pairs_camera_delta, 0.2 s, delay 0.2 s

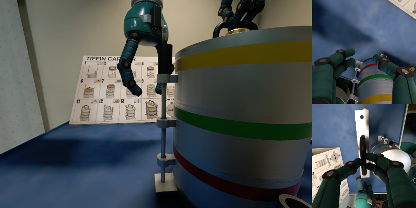R 162 -167 226, 0 98 20, 8 19 -98, 5, tips 0 -12 144, 12 10 146, -12 10 146. L -17 -36 243, 0 98 18, 88 -8 47, 36, tips 0 27 146, 12 -26 147, -12 -26 147. Base. Head 16 11. Camera 153, 0 -98 -18

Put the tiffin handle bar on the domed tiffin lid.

R: position x=-47 y=-25 z=-80 rotation rx=-0.4 ry=-0.2 rz=+0.1 grip=-5 thumb thumb_x=+0 thumb_y=+25 thumb_z=-14 index index_x=+0 index_y=-19 index_z=-10 middle middle_x=+0 middle_y=-20 middle_z=-10 | L: position x=+0 y=+0 z=+0 grip=+1 thumb thumb_x=+0 thumb_y=+0 thumb_z=+0 index index_x=+0 index_y=+0 index_z=+0 middle middle_x=+0 middle_y=+0 middle_z=+0 | base forward=+0 left=+0 turn_left=+0.0
